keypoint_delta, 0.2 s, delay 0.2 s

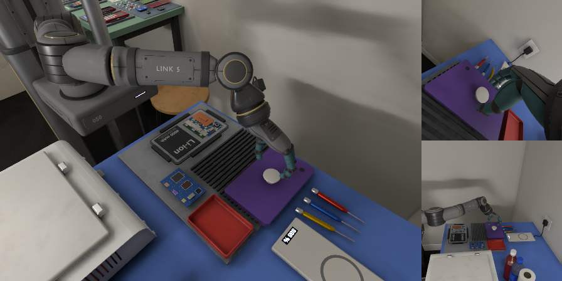R 118 425 344, 0 100 0, 72 0 -69, 52, tips 12 7 104, 17 72 105, 4 72 105. Base. Camera 501, -2 71 70, 100 3 0

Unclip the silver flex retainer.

R501496500496499504502499497t500499500i500501500m500498500 B500500500
